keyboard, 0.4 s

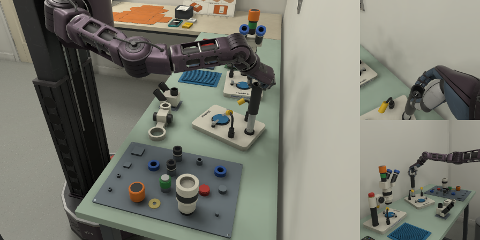R 250 442 801, 2 91 41, 100 -1 -3, 27, tips 12 18 104, 20 58 105, 5 59 105, -9 36 47, -18 35 43. Base. Camera 651, 0 59 81, 100 0 0

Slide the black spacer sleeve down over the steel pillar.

> f38 s1 i12 x15 thumb 1 3 -1 index -1 -2 -1 middle 0 -1 0
